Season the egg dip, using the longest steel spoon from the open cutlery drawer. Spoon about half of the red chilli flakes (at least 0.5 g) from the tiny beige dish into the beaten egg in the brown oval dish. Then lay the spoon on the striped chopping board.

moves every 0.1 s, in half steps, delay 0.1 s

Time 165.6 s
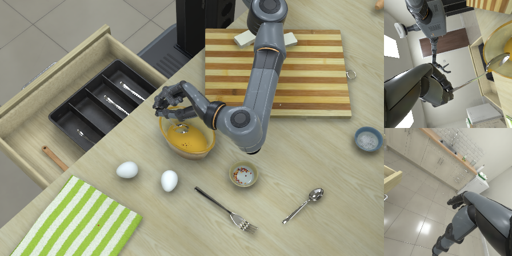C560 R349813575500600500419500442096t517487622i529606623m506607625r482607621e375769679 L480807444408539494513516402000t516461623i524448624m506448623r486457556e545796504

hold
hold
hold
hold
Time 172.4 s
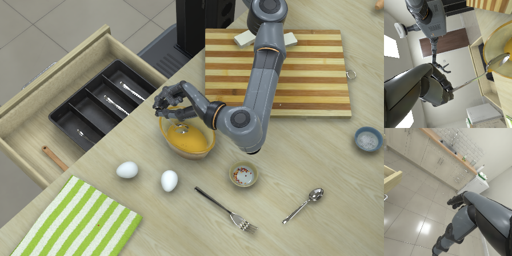C560 R349813575500600500419500442096t517487622i529606623m506607625r482607621e375769679 L480807444408539494513516402000t516461623i524448624m506448623r486457556e545796504

hold
L497488526482510493500
L492476552464522487500
L492470565458526485500
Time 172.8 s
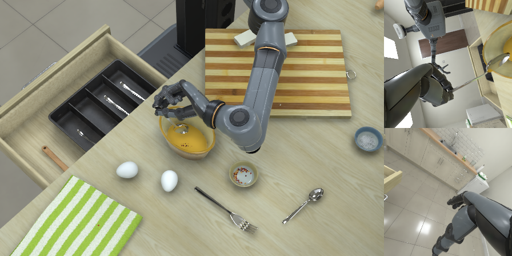C560 R349813575500600500419500442096t517487622i529606623m506607625r482607621e375769679 L479806447409542495508506401000t516461623i524448624m506448623r486457556e551792506

L493474563458526485500
L504486557460526483500
L517500549460528483500
L534516540460528483500
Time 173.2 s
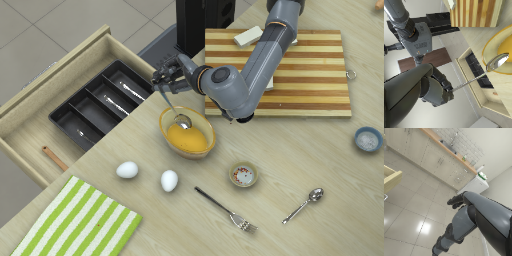C560 R349813576500600500419500442096t517487622i529606623m506607625r482607621e375769679 L479802460414551498488475404000t516461623i524448624m506448623r486457556e560781511

L548528533458526485500
L553532532458526485500
L553532532460528483500
L557530525467532481500
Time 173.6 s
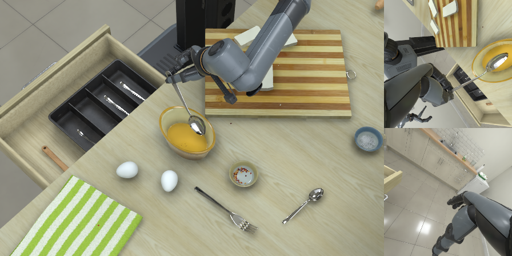C560 R350813575500600500419500442096t517487622i529606623m506607625r482607621e375769679 L489809468420560496466449421000t516461623i524448624m506448623r486457556e567762524

L563526514477536481500
L568520495488542483500
L569514484498548480500
L569512478503548480500
